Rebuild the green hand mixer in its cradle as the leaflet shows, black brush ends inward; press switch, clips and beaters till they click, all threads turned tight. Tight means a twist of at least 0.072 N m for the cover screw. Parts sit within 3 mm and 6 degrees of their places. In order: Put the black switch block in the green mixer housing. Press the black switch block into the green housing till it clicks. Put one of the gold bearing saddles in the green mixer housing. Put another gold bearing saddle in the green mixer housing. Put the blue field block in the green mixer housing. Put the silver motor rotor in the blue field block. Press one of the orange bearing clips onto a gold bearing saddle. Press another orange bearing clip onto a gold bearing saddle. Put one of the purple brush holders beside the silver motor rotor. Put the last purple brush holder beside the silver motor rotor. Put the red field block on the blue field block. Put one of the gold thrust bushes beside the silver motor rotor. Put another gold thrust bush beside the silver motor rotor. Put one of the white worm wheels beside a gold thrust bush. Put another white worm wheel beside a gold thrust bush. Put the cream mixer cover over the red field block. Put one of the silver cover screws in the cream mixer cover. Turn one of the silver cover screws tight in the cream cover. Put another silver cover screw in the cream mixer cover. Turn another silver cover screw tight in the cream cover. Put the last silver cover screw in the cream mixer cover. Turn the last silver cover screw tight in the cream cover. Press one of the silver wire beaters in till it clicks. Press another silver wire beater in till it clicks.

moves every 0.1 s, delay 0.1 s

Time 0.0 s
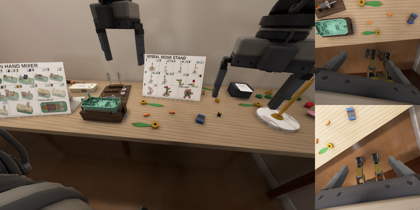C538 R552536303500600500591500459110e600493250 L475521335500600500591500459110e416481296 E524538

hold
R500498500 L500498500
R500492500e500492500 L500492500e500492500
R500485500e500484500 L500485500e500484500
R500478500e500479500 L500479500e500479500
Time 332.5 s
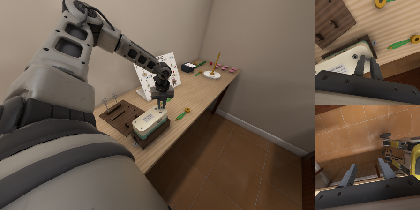C542 R587552244500600500429500430060e614518181 L506601358500600500597500524016e450505340 E545542

L500500500500442500500
L500500500500442500500
L500500500500442500500
L501500500501442500500
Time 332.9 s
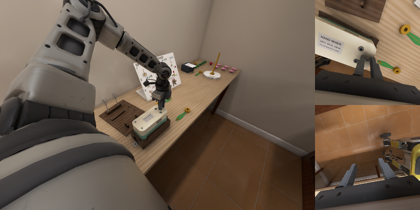C542 R587552244500600500429500430060e614518181 L506601358500600500545500589016e453502339 E545542

L500500500500442500500
L500500500500442500500
L500500500500442500500e504497499
L500500500500443500500e499501500
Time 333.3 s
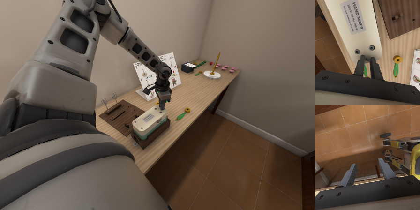C542 R587552244500600500429500430060e614518181 L507601358500600500461500592016e458497337 E545542

L499501500500443500500e499503501
L500500500500442500500e499501500
L500500500500442500500e502499500
L500500500500442500500e501500500
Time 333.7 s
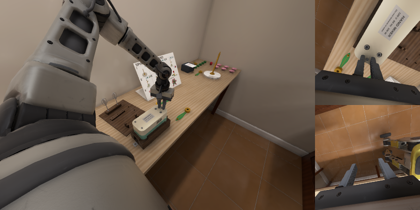C542 R587552244500600500429500430060e614518181 L507601358500600500405500531016e457497338 E545542

L500500500500442500500e502499500
L500501500500442500500e501500500
L500500500500442500500e499502501
L500500500500442500500e500501500
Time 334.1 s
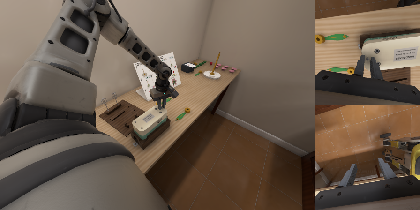C542 R587552244500600500429500430060e614518181 L507601358500600500414500448016e458497337 E545542

L500501500500455500500e501500500
L500500500500477500500
L501500499500494500484
L500500500
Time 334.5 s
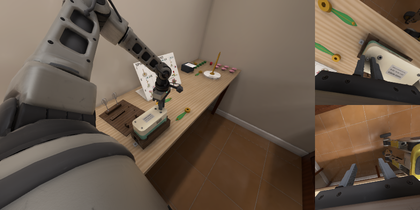C542 R587552244500600500429500430060e614518181 L506601358500600500452500412016e458497337 E545542

hold
hold
L500500500500513500500
L500501500500536500500
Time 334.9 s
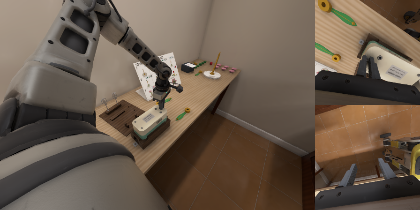C542 R587552244500600500429500430060e614518181 L506601358500600500450500414008e458497337 E545542

L500501500500552500500
L500501500500557500500
L500501500500558500500
L500501500500558500500e489512503
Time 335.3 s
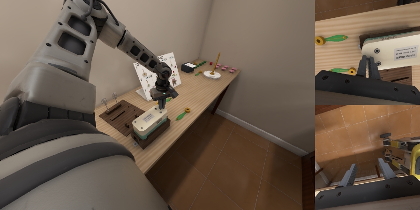C542 R587552244500600500429500430060e614518181 L507601358500600500404500471008e454500339 E545542

L499501500500558500500
L499501499500558500500
L499501499500558500500
L499501499500558500500
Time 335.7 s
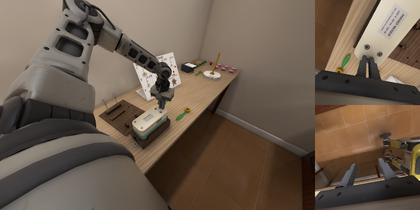C542 R587552244500600500429500430060e614518181 L507601358500600500416500554008e451504339 E545542

L499501500500558500500
L499501500500558500500e494509502
L499501500500558500500e500503501
L499501500500558500500
